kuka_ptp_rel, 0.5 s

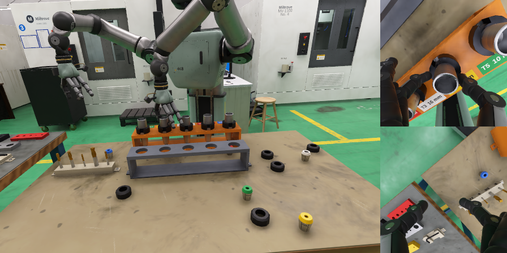R joints 150 58 -146 103 -82 27 39, 478 -439 267, 1 1 -100, 12 99 1, 54, tips 0 -37 144, 23 102 129, 0 35 146, -23 101 131. L joints 123 -1 -114 120 -53 17 -79, 352 -48 145, 0 -1 -100, -31 -95 1, 42, tips 0 32 145, 23 -82 143, 0 -28 147, -23 -87 141. Torso joints 674. Base. Camera 1100 418 450, -85 -39 -36, -40 92 -5

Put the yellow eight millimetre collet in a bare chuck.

R: PTP_REL {A1 -0.08, A2 -0.09, A3 0.03, A4 -0.06, A5 0.04, A6 0.04, A7 0.02}
R: GRIP(54.3)
L: PTP_REL {A1 3.80, A2 11.23, A3 -0.81, A4 3.65, A5 -2.82, A6 3.66, A7 -0.42}
L: GRIP(54.8)
L: SET_thumb({thumb_x 0.0, thumb_y 1.5, thumb_z 0.0})
L: SET_index({index_x 0.0, index_y -14.4, index_z -10.0})
L: SET_middle({middle_x 0.0, middle_y -1.9, middle_z 0.1})
L: SET_ring({ring_x 0.0, ring_y -9.6, ring_z -8.2})
